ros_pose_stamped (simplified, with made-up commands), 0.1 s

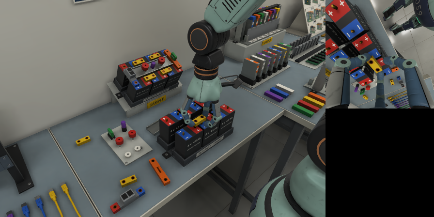R 292 17 136, -5 1 -100, -43 90 3, 39, tips 0 -33 147, 16 9 143, -26 17 147. Base. Camera -11 444 584, 59 -52 -62, -67 -74 -1
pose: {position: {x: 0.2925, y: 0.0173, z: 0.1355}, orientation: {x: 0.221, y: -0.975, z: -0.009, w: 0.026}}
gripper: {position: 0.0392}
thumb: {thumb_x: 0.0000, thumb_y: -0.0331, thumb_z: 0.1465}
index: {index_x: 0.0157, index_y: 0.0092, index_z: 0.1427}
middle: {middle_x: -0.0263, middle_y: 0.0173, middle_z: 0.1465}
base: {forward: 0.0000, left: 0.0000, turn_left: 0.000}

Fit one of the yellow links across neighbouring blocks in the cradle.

pose: {position: {x: 0.2917, y: 0.0180, z: 0.1325}, orientation: {x: 0.203, y: -0.979, z: -0.007, w: 0.030}}
gripper: {position: 0.0242}
thumb: {thumb_x: 0.0000, thumb_y: -0.0247, thumb_z: 0.1440}
index: {index_x: 0.0153, index_y: 0.0089, index_z: 0.1426}
middle: {middle_x: -0.0193, middle_y: 0.0043, middle_z: 0.1425}
